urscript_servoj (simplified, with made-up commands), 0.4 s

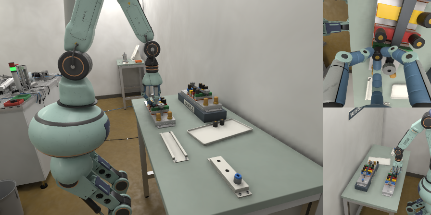R joints 3 9 138 3 26 16, 290 -13 87, -3 1 -100, 93 -36 -3, 14, tips 0 -15 146, 13 8 146, -13 7 147. Torso joints 267. Base. Camera 125 -886 390, 22 91 -35, 97 -25 -4
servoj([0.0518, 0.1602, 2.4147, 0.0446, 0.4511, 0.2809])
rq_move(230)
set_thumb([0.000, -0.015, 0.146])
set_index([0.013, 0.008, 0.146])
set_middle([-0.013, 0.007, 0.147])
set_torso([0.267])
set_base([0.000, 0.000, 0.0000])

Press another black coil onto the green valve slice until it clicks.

servoj([0.0517, 0.1911, 2.4176, 0.0482, 0.4164, 0.2770])
rq_move(254)
set_thumb([0.000, -0.001, 0.139])
set_index([-0.002, 0.000, 0.138])
set_middle([0.002, -0.004, 0.137])
